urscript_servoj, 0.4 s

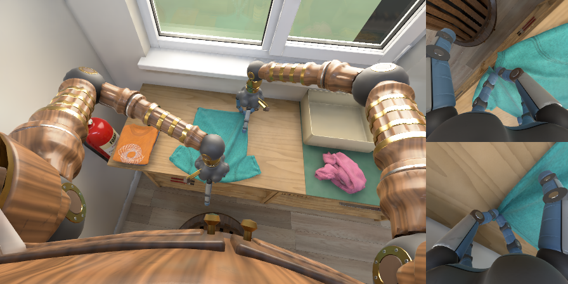R joints 19 78 -116 71 87 -61 -34, 748 -70 873, 0 0 -100, 1 100 0, 0, tips 0 -9 180, 116 0 177, 0 8 179, -115 0 177. L joints 34 71 -126 131 52 -79 17, 359 56 900, 0 1 -100, 1 100 1, 0, tips 0 9 180, 116 0 177, 0 -10 180, -115 0 177. Torso joints 485. Base. Camera 102 10 1710, 46 7 -88, 15 -99 0
servoj([0.3315, 1.3700, -2.0252, 1.2412, 1.5110, -1.0727, -0.5930]) # right
rq_move(255) # right
set_thumb([0.000, -0.009, 0.180]) # right
set_index([0.116, 0.000, 0.177]) # right
set_middle([0.000, 0.008, 0.179]) # right
set_ring([-0.115, 0.000, 0.177]) # right
servoj([0.5945, 1.2336, -2.1934, 2.2862, 0.8993, -1.3782, 0.2885]) # left
rq_move(255) # left
set_thumb([0.000, 0.009, 0.180]) # left
set_index([0.116, 0.000, 0.177]) # left
set_middle([0.000, -0.010, 0.180]) # left
set_ring([-0.115, 0.000, 0.177]) # left
set_torso([0.485])
set_base([0.000, 0.000, 0.0000])

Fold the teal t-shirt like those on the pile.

set_thumb([0.000, 0.020, 0.160]) # right
set_index([0.115, 0.000, 0.177]) # right
set_middle([0.000, -0.029, 0.149]) # right
servoj([0.5967, 1.2005, -2.2378, 2.2387, 0.8510, -1.3463, 0.2764]) # left
set_thumb([0.000, -0.020, 0.160]) # left
set_index([0.116, 0.000, 0.176]) # left
set_middle([0.000, 0.030, 0.149]) # left
set_ring([-0.116, 0.000, 0.177]) # left
set_base([0.000, 0.000, -0.0001])
